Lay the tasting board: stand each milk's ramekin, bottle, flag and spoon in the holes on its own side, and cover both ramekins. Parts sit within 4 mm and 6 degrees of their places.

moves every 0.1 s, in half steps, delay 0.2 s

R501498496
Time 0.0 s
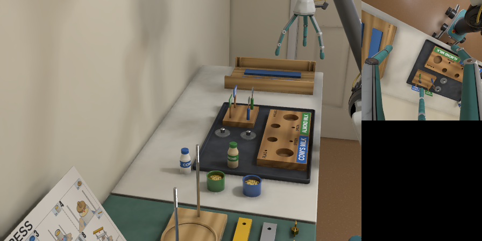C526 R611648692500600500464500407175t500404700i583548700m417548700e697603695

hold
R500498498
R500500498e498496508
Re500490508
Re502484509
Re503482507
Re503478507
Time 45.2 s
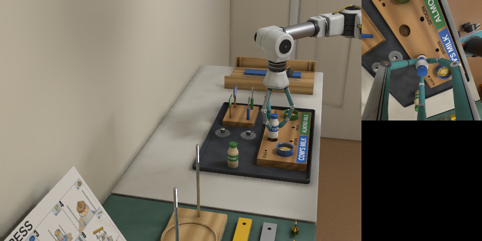C526 R573691619500600500524500403029t500480699i518511699m482511699e648614666

R498498498
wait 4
R501500496i479488492m521490492e507494504
R500504498
R500506498
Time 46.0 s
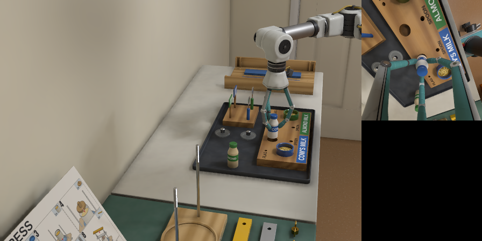C526 R573691619500600500524500403029t500480699i518511699m482511699e648614666

R500508498498500500500
R500510498
R502512498
R500510498
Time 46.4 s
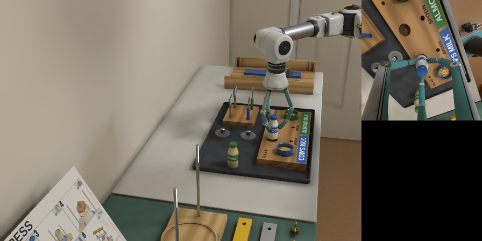C526 R573692619500600500524500403029t500480699i519511699m482511699e648613666

R500510498
R500510498
R503512496
R503512496
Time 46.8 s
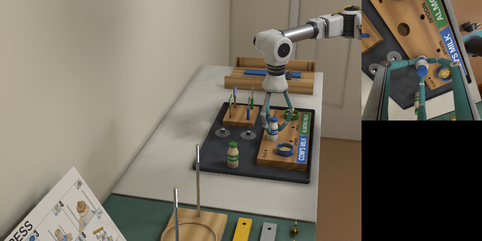C526 R573694620501600499524499403029t500480699i519511699m482511699e648614666

R503512496
R500510498
R500510498
R500508498
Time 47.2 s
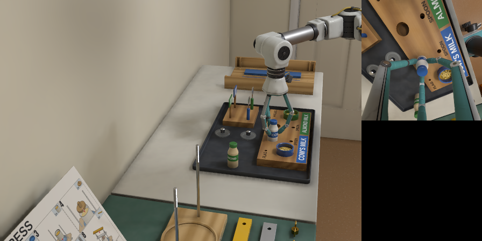C526 R573697619501600499524499403029t500480699i519511699m482511699e648615666

R501506496
R501504496t500507499i489494497m510494497
Rt500500499i500500501m500500501
R500500498t500499500i501500500m499501500
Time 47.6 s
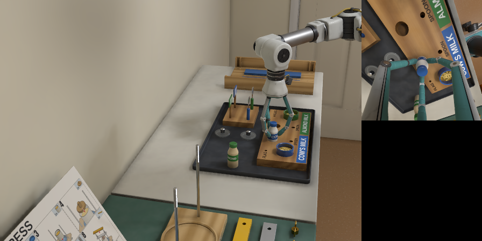C526 R573699620501600499524499403029t500480699i519511699m482511699e648616666

Rt500499500i501501500m499501500
Rt500498500i501501499m499501499
Rt500497500i502501500m498501500
Rt500491500i508504500m493504500
Rm493504500
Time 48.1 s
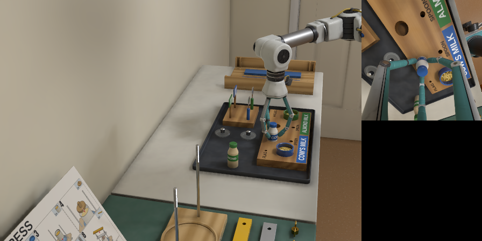C526 R573699620501600499524499403034t500478699i521512700m480513699e648616666

Rt500494500m494503500
hold
Rt500499501
hold
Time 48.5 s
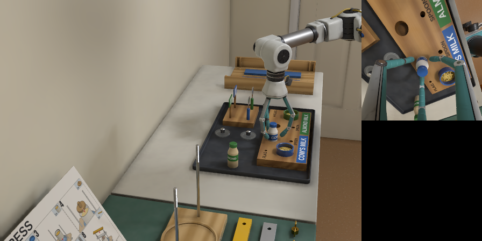C526 R573699620501600499524499403051t500469699i528516700m473516699e648616666

hold
R503464496
R501430496
R501394496
R495380493t500498500i501501500m498500501
R475386474
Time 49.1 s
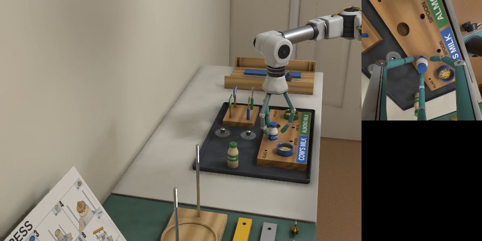C526 R573693619500600499524499403052t500468700i528516700m472517699e648615666

R448406455m499500500e435464478
R422434433502500500500e409466467
R406460420
R401480414
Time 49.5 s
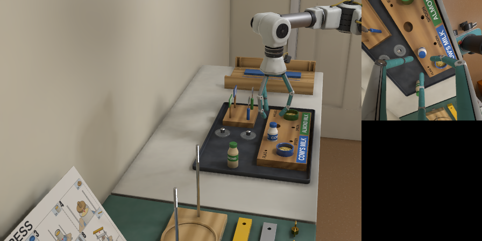C526 R568676616500600499524499403055t500466700i529517700m471517700e644609665

R400494412
R399504414
R401512416
R411520425
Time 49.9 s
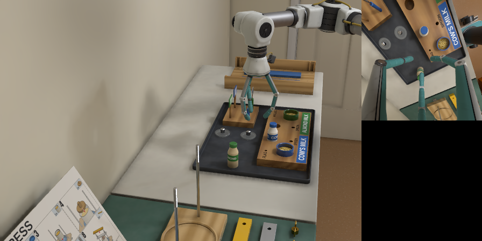C526 R552673602501600500524500403055t500466700i529517700m471516699e625606656

R425528436
R448538453
R468542469
R485536483
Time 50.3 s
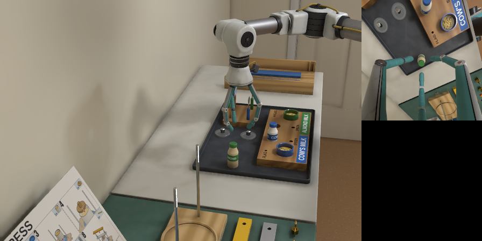C526 R538677591501600500524500403055t500466700i529517700m471516699e610607645

R495522493
R499510496
hold
hold
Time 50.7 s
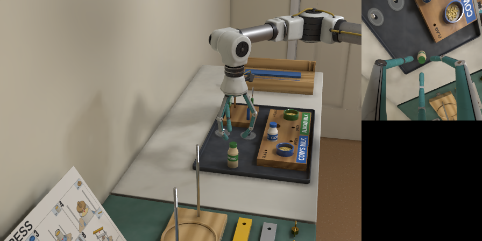C526 R535682588500600500524500403055t500466700i529517700m471516699e606610641

hold
hold
R502520498
R500544498
R500570498
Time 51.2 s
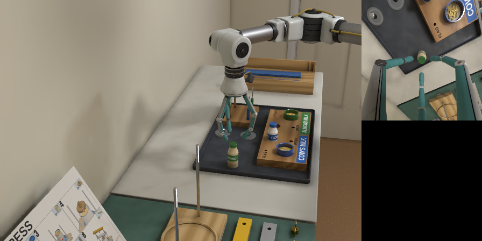C526 R535683588500600500524500403055t500466700i529517700m471516699e606610641

R500580498t500504500i498499500m502499500
R501576496t500503499i497498499
R503560496t500508498i490494498m510495498
R500536498t500502500i497498500m503499500
